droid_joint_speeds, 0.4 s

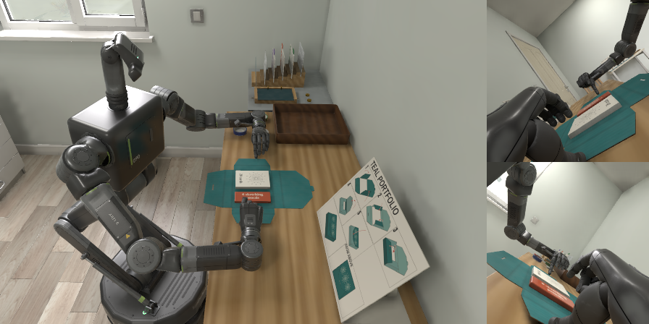R joints 56 16 -51 57 135 -83 -92, 470 30 51, -30 74 -61, -23 56 79, 44, tips 15 5 124, 15 84 125, 6 44 75, -10 40 66, -21 39 60. L joints -1 46 22 83 131 -88 -85, 380 380 42, 29 -69 -66, -25 61 -75, 54, tips 15 -9 125, 21 -77 125, 4 -77 125, -13 -78 121, -27 -80 110. Torso joints 229. Base. Camera 771 -752 907, -30 74 -61, 93 38 1

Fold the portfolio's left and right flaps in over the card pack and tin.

[0.02, 0.02, -0.01, 0.12, 0.01, 0.08, 0.09, 0.69, 0.000, 0.011, 0.000, 0.000, 0.000, 0.000, 0.000, 0.000, 0.000, 0.000, 0.000, 0.000, 0.000, 0.000, 0.000, 0.01, 0.01, 0.01, 0.08, 0.00, 0.05, 0.09, 0.57, -0.001, -0.015, 0.000, 0.000, 0.000, 0.000, 0.000, 0.000, 0.000, 0.000, 0.000, 0.000, 0.000, 0.000, 0.000, 0.000, 0.000, 0.000, 0.000]
